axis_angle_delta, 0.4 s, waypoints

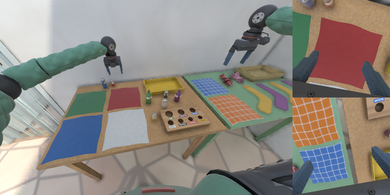R 595 -659 352, 0 0 -100, 0 100 0, 110. L 866 67 224, 17 0 -99, 0 -100 0, 82. Base. Head -12 42. Camera 143 -22 593, 72 -15 -68, -21 -98 0

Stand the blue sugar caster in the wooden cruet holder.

right position: 0.0 0.0 0.0
left position: 4.4 7.7 -1.8; rotation: 0.00 -1.00 0.00 6.1; gripper: 7.1
base: 0.0 0.0 0.0
